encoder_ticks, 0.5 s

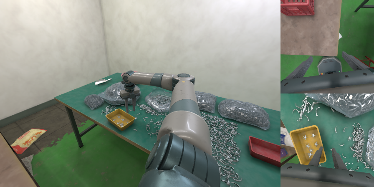R joints 20 89 -25 84 90 -85 35, 438 -736 75, 0 0 -100, -65 -76 0, 41. L joints 107 10 -89 81 106 -96 72, 616 -32 281, 0 0 -100, 0 -100 0, 128. Torso joints 606. Camera 90 -87 609, 34 -81 -47, -92 -39 0
2279,3065,1763,3002,3072,1079,2446,41,3264,2157,1033,2965,3252,954,2868,128,606

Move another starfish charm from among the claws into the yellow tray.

2252,3070,1741,2832,3105,1125,2514,41,3264,2157,1033,2965,3252,954,2868,128,606
